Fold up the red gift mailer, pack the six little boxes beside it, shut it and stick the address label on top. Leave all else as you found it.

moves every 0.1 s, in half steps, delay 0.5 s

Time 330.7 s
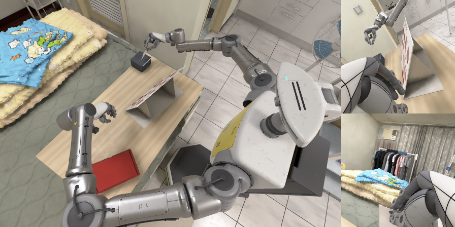C564 R478702472442577474420450533000t517542634i525554635m507554634r489546560e605657442 L439700335514599501459506409020t516467634i525432635m506431635r488431631e454636234

R487444400498488500500t499514494i498493497 L503514426500480500500
R484468385498488502500t499514495 L503514426498480500500
R482486377498488502500t499514495 L503514426498480500500
R482494375498488502500t499514495 L503514426498480500500
R482498375498488500500t499514495 L503514424498480500500
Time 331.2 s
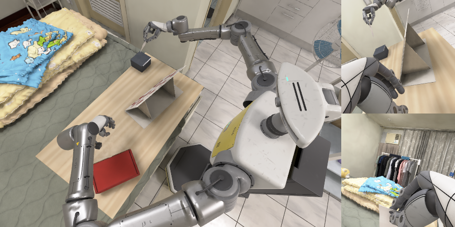C564 R478676461443577471418450529000t517542634i525555635m507554634r489546560e611636446 L439703318513599502474505404022t516468634i525430635m506430635r488430631e460632215

R482500375498488500500t499514495 L503516424498480500500
R484498375498490500500t499514495 L503516426498480500500
R484500375498490502500t499514495 L503514428498480500500
R484500377498488502500t499514495i499494498 L505514428498480500500
R482500377498488502500t499514495e442510490 L505514426498480500500
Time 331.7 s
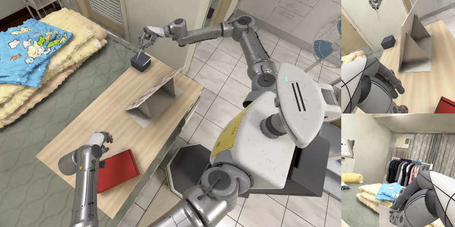C564 R473670431445576465416450521000t517542634i525555635m507554634r489546560e608635446 L439707299513599503492504400022t515468634i525430635m506430635r488430631e468627199

R482498377498488500500t499514495e432508486 L505514426498480500500
R482498377498488500500t499514495e433512484 L503514426498480500500
R484500377498490500500t499514495e429516480 L505514426498480500500
R484498377498490502500t499514495e425514475 L505514428498480500500
R484498377498490502500t499514495e421518469 L505514428498480500500
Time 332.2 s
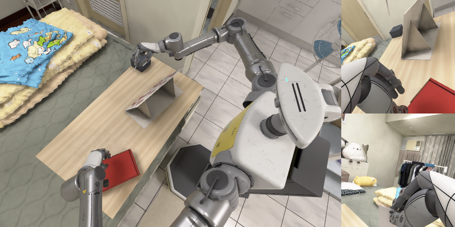C564 R468670399449575459415450514000t517542634i526555635m507554634r489546560e597639444 L440711280512599504510503401022t515468634i525430635m506430635r488430631e478621188

R484498377498488502500t499514495 L505514426498480500500
R484498379498488502500t499514495 L503512426498480500500
R484498379498490502500t499514495 L502512432498482500500
R484498379498490500500t499514495e414510447 L503508458498488500500
R484498377498490500500t499514495
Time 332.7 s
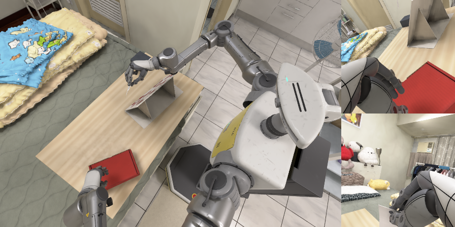C564 R463670367452574453414449507000t517542634i526555635m507554634r489546560e579642439 L440715261512599505528501404022t515468634i525430635m506430635r488430631e487614180

R484498379498490502500t499514495 L504498498
R484498379498490502500t499514495e422514431 L502496500
R484498379498490502500t499514495
R486498377500490502500t498514495
R484502377500490502500t498514495
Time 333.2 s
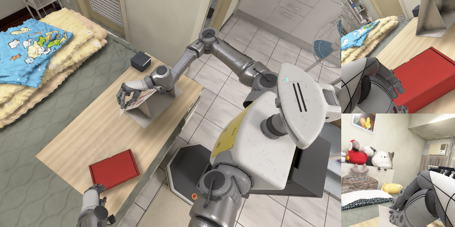C564 R458670335457573448414449499000t517542634i526555635m507554634r489546560e558646427 L440719246511599505542500409022t515468634i525430635m506430635r488430631e492610177

R480508379498490502500t498514495e437516410
R474526389498490502500t498514495e447532406
R467546401498490502500t498514495e461552407
R461574427t498514495
R456594450498496500500t498514495
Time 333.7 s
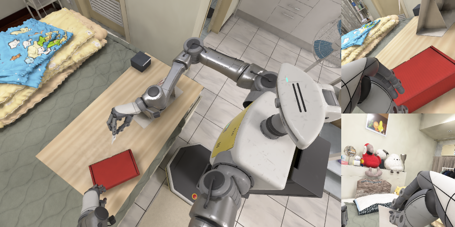C564 R453671304461573443415448492000t517542634i526555635m507554635r489546560e539650408 L440719246511599505541500409022t515468634i525430635m506430635r488430631e492610177

R455604472498496500500t498514495
R461604485t498514495
R474596497t498514495
R490580508500500502500t498514495
R500548512t498514495
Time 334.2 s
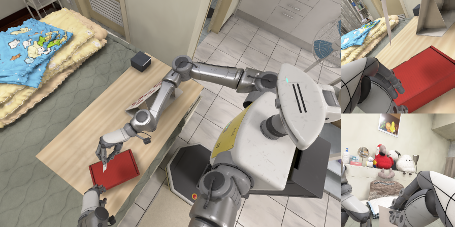C564 R444683278466572440416448486000t517542634i526555635m507554635r489546560e530664385 L440719246511599505541500409022t515468634i525430635m506430635r488430631e492610177

Rt498514495e506514492
Rt498514495
R502500502t498514495
Rt498514495
Rt498514495
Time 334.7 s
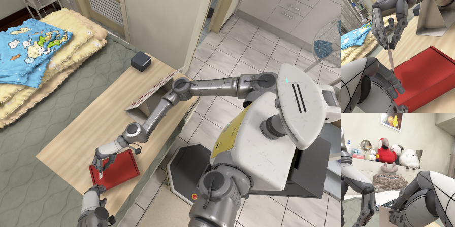C564 R437706275467572438416448484000t517542634i526555635m507554635r489546560e536682374 L440719246511599505541500409022t515468634i525430635m506430635r488430631e492610177

Rt498514495 L504498504
R504498504t498514495
Rt498514495 L504496504
Rt498514495
Rt498514495
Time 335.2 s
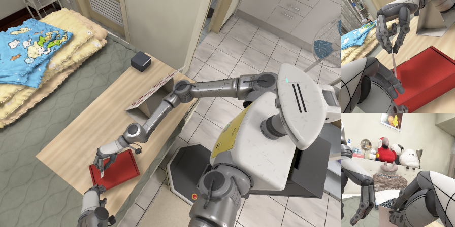C564 R436707276467571438416448484000t517542634i526555635m507554635r489546560e536682374 L440719246511599505541500409022t515468634i525430635m506430635r488430631e492610177

Rt498514495
R504500498500494500500t498514495
R508506496500480500500t498514495
R508514496500470500500t498514495
R506518500500466500500t498514495
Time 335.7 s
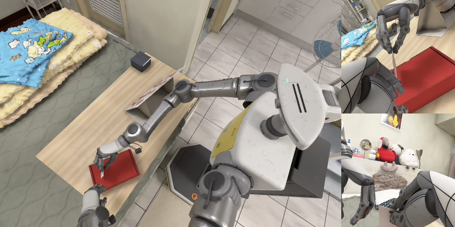C564 R437707276467571438416448484000t517542634i526555635m507554635r489546560e536683374 L440718247511599505541500409022t515468634i525430635m506430635r488430631e492610177

R504518500498472500500t498514495 L500500512
R506518502t498514495 L491504532
R510520502t498514495 L484506547
R516524507t498514495 L482506553
R524532511500500502500t498514495 L484506555
R532540513500500504500t498515494 L486508554
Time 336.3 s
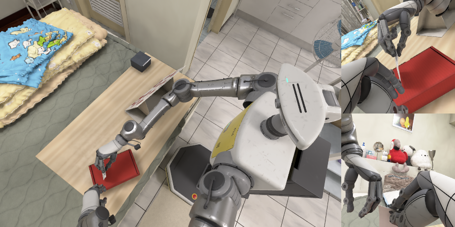C564 R438711275480571433421448468000t517542634i526555635m507554635r489546560e534680373 L440718247511599505541500409022t515468634i525430635m506430635r488430631e492610177

R535544515498500504500t498516494m499493497 L490512552
R535546515498500504500t498516494 L494518550
R532544513498500504500t498516494 L498524550e469534525
R528542511498500506500t498516494e530538493 L500526550e469534527
R518530509t498516494e520526493 L501520540
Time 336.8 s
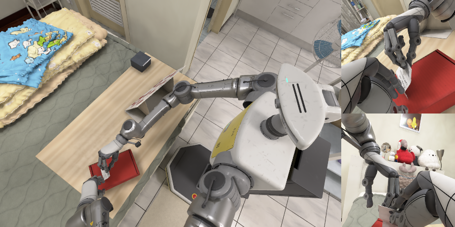C564 R441718277482571432423447465000t517542634i526555635m507554635r489546560e538687373 L435721259512599505541500409022t515468634i525430635m506430635r488430631e485618181

R510514504t498515494 L503510520
Rt498515494
Rt498515494m499492496
R504498500t498515494
Rt498515494
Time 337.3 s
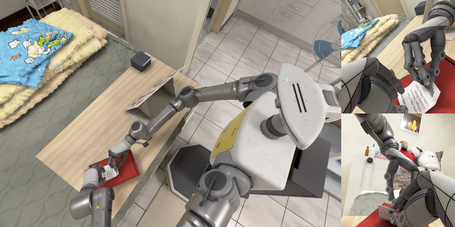C564 R448730280479569430425443466000t517542634i526554635m507554635r489546560e548698373 L433726271512599505541500409022t515468634i525430635m506430635r488430631e478626187

Rt498515495 L504500502
Rt498515495 L510514504
Rt498515495 L514528506
Rt498515494 L514532504
Rt498515494 L510528502
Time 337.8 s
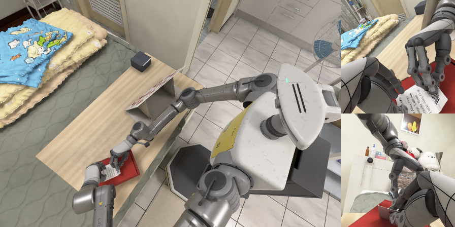C564 R449731280479569431425443466000t517542634i526554635m507554635r489546560e548698373 L433727273511599505541500409022t515468634i525430635m506430635r488430631e478627187

Rt498515494 L506522502
Rt498515494 L504518502
Rt498515494 L504520498
Rt498515494 L504524498t500497500i500501500
Rt498515494 Lt501492498i500503499m500500501
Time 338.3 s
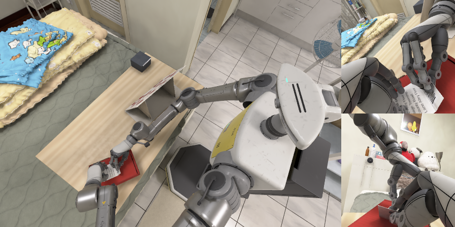C564 R449731280479569431425443466000t517542634i526554635m507554635r489546560e548698373 L435733273511599505541500409022t515468634i525430635m506430635r488430631e477631188

Rt498515494 Lt501487497i499506498m500502500
Rt498515494 Lt501486497i499506499
Rt498515494 Lt501485496i499505499m500503500
Rt497515494 Lt500492498
Rt497515494 Lt499500500i500501500
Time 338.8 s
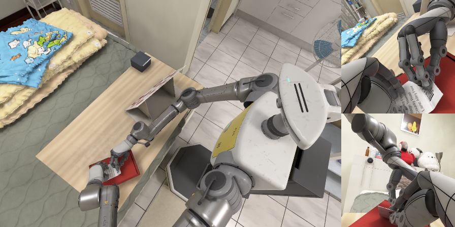C564 R449730280478569431425443466000t517542634i526554635m507554635r489546560e548698372 L435734274510599505541500409021t515468634i525431635m506431634r488430631e476633188

Rt498512496i499496499m499494497 Lt497515504i501492502m500496503r500496501
Rt499504499i500499500m500498499 Li502490503m500495504r500496502
Rt500499500i500501500m500501500 Lt498513503i502489503m500494504r500496502
Lt498513503i502490502m499494504r500496502
Rt500499500i500502500m500501500 Lt498513503i501491502m499493504
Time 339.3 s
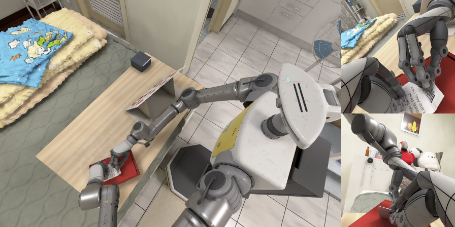C564 R449731280479569430425443467000t517542634i526554635m507554635r489546560e548698372 L434735275510599506541502409001t518453630i524438633m507435632r488433630e477634188

R500498500i500502500m500501500 Lt497514504i501492502m499493505
Rt500497500i500504500m500503500 Lt497515504m500492505
Rt499492500i500509500m500508500r500499503 Lt497515503
Rt498487499i500513500m500513500r500498506 Lt497516503i500498501m500490505r501499500
Rt498486499i500511500m500512500r500497507 Lt497518503i500498500
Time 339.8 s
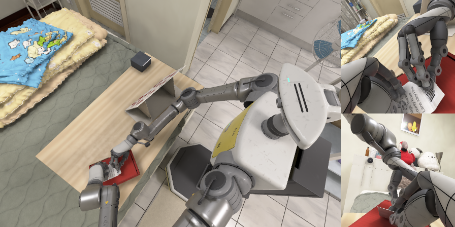C564 R449731280479569431425443466000t517540634i526555635m507555635r489546560e548698373 L435735274510599506541502409014t517462632i525430635m506433633r488431631e477633188

Rt498488499i500507500r500498507 Lt497518503i500499500m500489505r500500499
Rt499491500 Lt497518503i499500500m501488505r500502499
Rr500500503 Lt497519502m501487505
Lt497520502i499501500
Rt499496501 Lt496521502i500502499m501486505
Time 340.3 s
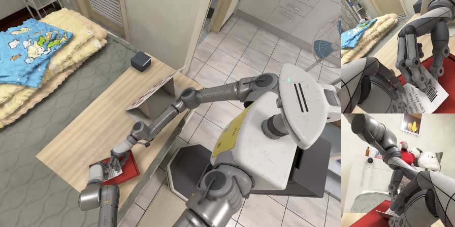C564 R449730280479569430425443466018t515531634i526566635m507566635r489545565e547698372 L435734274510599506541501409017t516464633i526427636m506434634r489428632e477633188

R504496504t500498501 Lm500485505
Rt500503501 Li500502499
Rt501504500 Lm500484505
Rt501505500 Lt497518502i500501500
R502498502t501505500 Lm501484505
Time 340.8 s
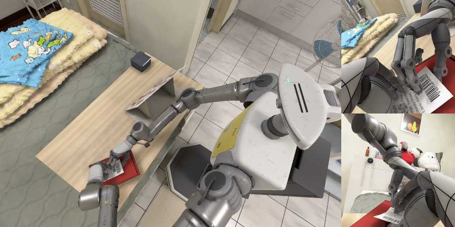C564 R449730280479568430425443467032t514523633i526571635m507571635r489543571e548698372 L434734274510599506541501409020t516467634i525428636m506434634r489430631e477633188

R508498504t501505500 Lm501484505
R512500506 Lm501483505
R514500506
R518500507
R524496509500502500500 Lt497517503m501484506
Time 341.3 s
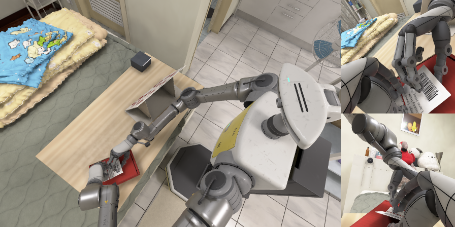C564 R449730280479569431425443466028t515526634i526571635m507571635r489543571e548698373 L434734274510599505541501409021t516468634i525430635m506432635r489430631e476633188

R552474510500514500500
R580452513500528500500
R601444518500536500500 Lm501484505
R607450520500538500500
R607456520498540500500e600558505 Lm500485504
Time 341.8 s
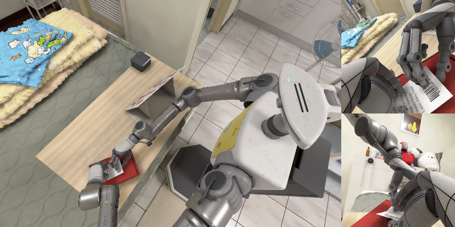C564 R453730282478569431425443467024t515530634i526571635m507571635r489543571e551699377 L434734274510599505541501409022t515469634i525430635m507431635r489430631e477633188

R609458518498540500500
R609458518500540500500 Lt497517501m500486504
R601460518500536500500
R564474512500524500500 Lt497516501m500488504
R524490503
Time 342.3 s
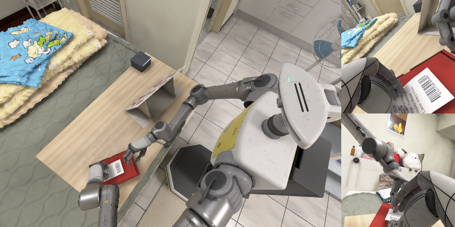C564 R474719286461569439419443488024t515530634i526571635m507571635r489543571e573712386 L434734274510599505541501409023t515469635i525430635m507429636r489430631e476633188

Lm501489504
Lt498513501m501490504
Lt498512501
Lt498511501m501490504
R498500498 Lt498510501
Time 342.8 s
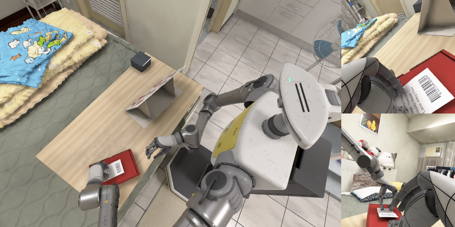C564 R496710291445568452419443511024t515530634i526571635m507571635r489543571e591722379 L435734274509599505541501409026t515471635i525430635m506428636r489430631e476633188

R498502498 Lt498509501m501491504
Lt499508501
Lm501492504
Lt499507501
Lt499506501
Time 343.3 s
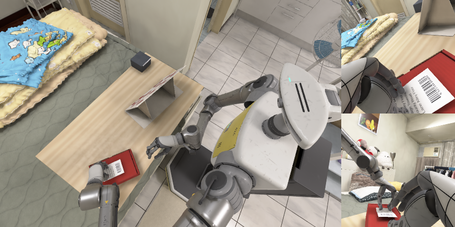C564 R496710291445568452419443511024t515530634i526571635m507571635r489543571e591722379 L434734274510599505542501409026t515472635i525430635m506428636r489430631e476633188

L506518494t499505500m500493503
L506506494t499504500
L508492496
L512478498t500498500m500496503
L524474509t501494500m500498502
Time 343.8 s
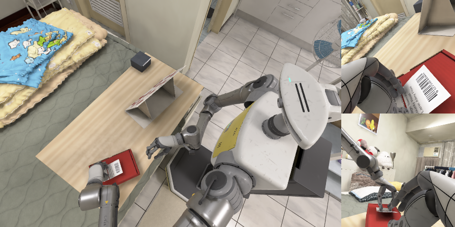C564 R496710291445568452419443511024t515530634i526571635m507571635r489543571e591722379 L434734274510599506542501409026t515472635i525430635m507428636r489430631e477633188

L539480519t501494499m500505498
L545496520t501496500m500507497
L535510515m500506497
L522522509t500499500
L512526504
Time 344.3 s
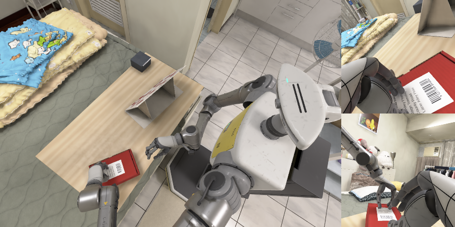C564 R495710290445569452419443511024t515530634i526571635m507571635r489543571e591722379 L436731274511599505541500409030t515473635i525430635m507423639r489430631e478630187

L506524502
L504518500
L504520498
L504520498
L504514498
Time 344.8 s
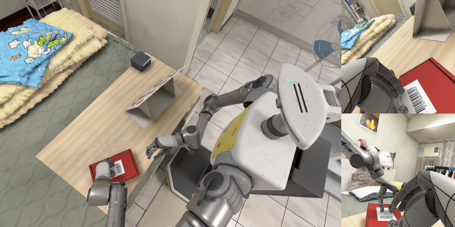C564 R495710291445569452419443511024t515530634i526571635m507571635r489543571e591722379 L443734277511599505541500409022t515468634i525430635m507430635r489430631e479635185

L504504498
L506490500m500498501
L512478502t500499500
L522474507
L538480513m500501500
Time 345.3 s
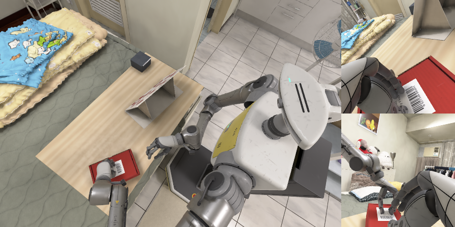C564 R496710291445569452419443511024t515530634i526571635m507571635r489543571e591722379 L443734277510599505541500409022t515469634i525430635m507431634r489430631e479636186

L539496517
L530512513
L516522509
L508526502
L504522502
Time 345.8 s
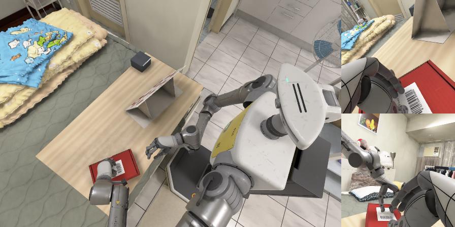C564 R495710291445569452419443511024t515530634i526571635m507571635r489543571e591722379 L447730279511599505541500409022t516468634i525430635m507430635r489430631e480634184

L504518500
L504520498m500499501
L504522498t500501500
Lm500498501
Lm500498502
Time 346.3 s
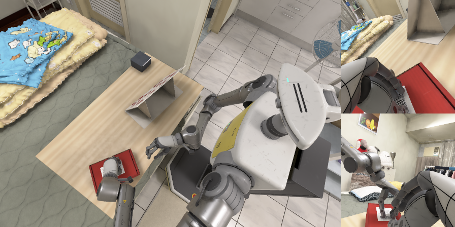C564 R495710291445569452419443511024t515530634i526571635m507571635r489543571e591722379 L450734281511599505541500409021t516468634i525430635m507432634r489430631e481640184

Lt500500501
hold
Lm500497502
Lt500500501m500496502
Lm500496503
Lt500500501
Le512536492
Lm500495503e523554485
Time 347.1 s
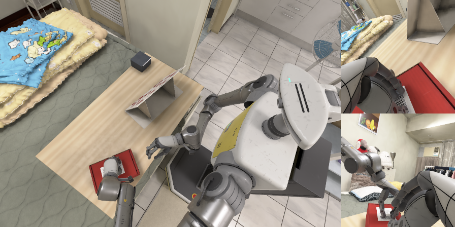C564 R496710291445569452419443511024t515530634i526571635m507571635r489543571e591722379 L450734281510599504541500409021t516468634i525430635m507432634r489430631e480640184

Le529566483
Le531570485
Lm500494503e535574485
Le538580487
Le542588491
Lm500493503e546596498
Le552604504
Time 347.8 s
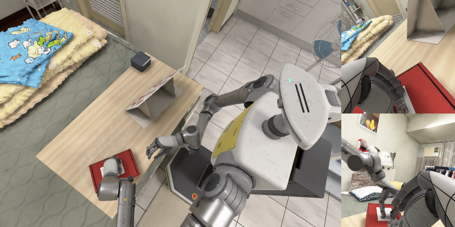C564 R496710291445569452419443511024t515530634i526571635m507571635r489543571e591722379 L450734281510599505541500409021t515468635i525430635m506432635r489430631e485649181

Lt500501500e556610512
R502498502t499496500i500504500m500504500 L504508498t499505500i500497500m500490503r499497500e546584512
R506494502t499493500i500507500m500508500 L504482498t498509500i500494500m500485503r499494500e520532503
R510492502t498490500i500510500m500510500 L502456492t498514500i500491500m499480502r500491500
R516490503t498489500i500511500m500511500e500494508 L503434482502498500500i500490500m500485499r500490500
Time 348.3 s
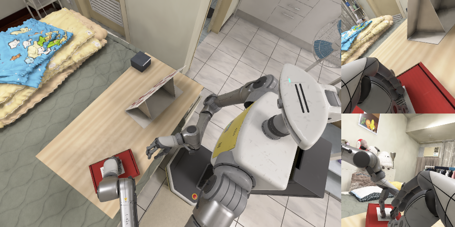C564 R496710291445569452419443511024t515530634i526571635m507571635r489543571e590722379 L450734281510599505541500409021t516468634i525430635m506432635r489430631e495668179

R518488505t498489500i500511500m500511500e500494510 L505434458502494502500t499509499i500489500m500494498r500489500
R516490505t498489500i500511500m500511500 L504446430502492504500t499508499i500489500m500497498r500489500
R514492502t498489500i500511500m500511500 L501456412504490504500t498510500i500489500m500496499r500489500
R514492502t498489500i500511500m500511500 L499460406504488504500t498511500i500489500m500492500r500489500e560428442
R514492502t498490500i500510500m500510500 L499462404504488504500t498511500i500489500m500490500r500489500e566440450
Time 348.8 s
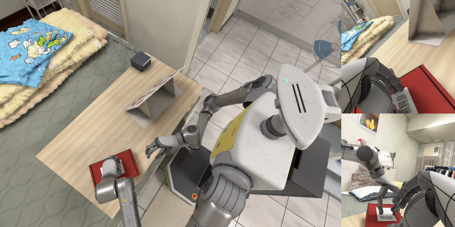C564 R496709291445569452419443511044t514520634i526581635m507581635r489543571e591722380 L450727279511599505542500409047t514480634i525421635m506412637r489420631e500673178

R514492504 L499462406502490504500t499509500i500491500m500491500r500491500
R514490504 L499460406502490504500
R512490504 L499460406502488504500
R510492502 L501468424502490504500
L501484460
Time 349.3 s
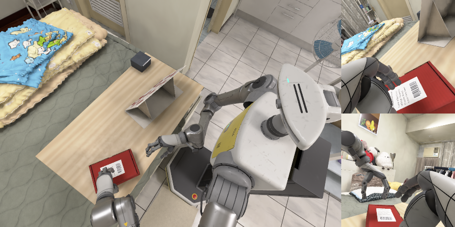C564 R500707292445569452419443511079t511503634i526599636m507599635r489543571e592721381 L450715258506599510550505414075t511494634i525403635m506403635r488403631e513656163

hold
hold
hold
hold
R506498500
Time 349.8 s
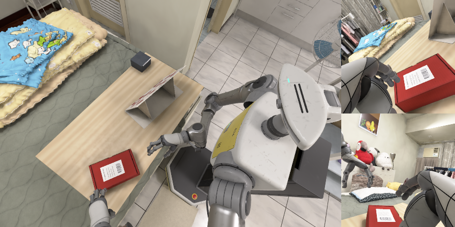C564 R502705292445569452419443511085t510500634i526602636m507602635r489543571e593721382 L449707238502599513556510418086t510500634i525398635m506398635r488398631e528649156

R508498500 L504498498
R506498502
hold
hold
hold
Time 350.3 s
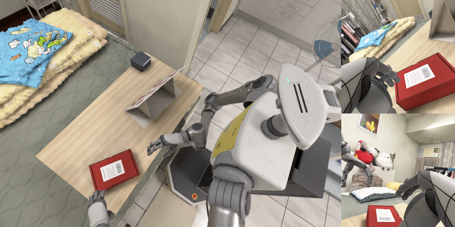C564 R502705292445569452419443511085t510500634i526602636m507602635r489543571e593721382 L449707238502599512556509418086t510500634i525398635m506398635r488397631e528649156

hold
hold
hold
hold
hold
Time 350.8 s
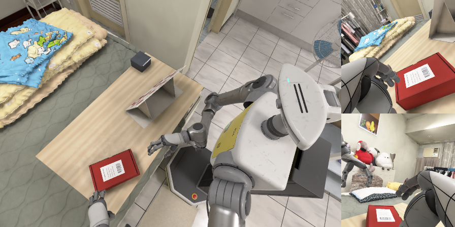C564 R502705293445569452419443511085t510500634i526602636m507602635r489543571e593721382 L449707238502599512556509418086t510500634i525398635m506398635r488397631e528649156

hold
hold
hold
hold
hold
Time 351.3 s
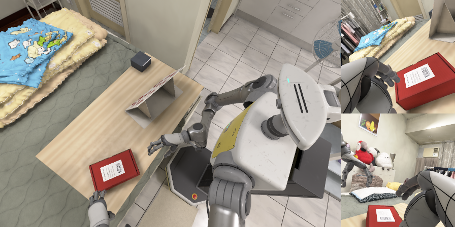C564 R502705293445569452419443511085t510500634i526602636m507602635r489543571e593721382 L449707238502599512556509418086t510500634i525398635m506398635r488397631e528649156

done
